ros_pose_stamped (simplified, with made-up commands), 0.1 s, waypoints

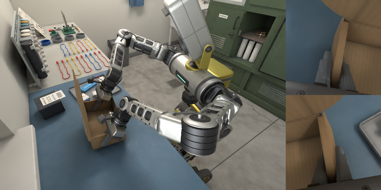R 542 -118 849, 61 2 -79, 4 -100 0, 9. L 532 112 849, 62 3 -79, 4 -100 0, 9. Base. Camera 496 536 1428, -25 -72 -64, -94 34 -2
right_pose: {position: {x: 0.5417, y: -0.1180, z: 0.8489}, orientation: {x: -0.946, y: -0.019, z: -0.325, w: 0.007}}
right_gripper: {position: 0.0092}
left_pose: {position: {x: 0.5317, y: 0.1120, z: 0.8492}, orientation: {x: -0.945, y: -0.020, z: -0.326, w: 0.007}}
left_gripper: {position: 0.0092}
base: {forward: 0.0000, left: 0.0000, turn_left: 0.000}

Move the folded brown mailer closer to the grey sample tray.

right_pose: {position: {x: 0.5488, y: -0.1178, z: 0.8369}, orientation: {x: -0.945, y: -0.017, z: -0.326, w: 0.008}}
right_gripper: {position: 0.0074}
left_pose: {position: {x: 0.5387, y: 0.1121, z: 0.8363}, orientation: {x: -0.945, y: -0.019, z: -0.325, w: 0.005}}
left_gripper: {position: 0.0066}
base: {forward: 0.0008, left: 0.0000, turn_left: 0.000}
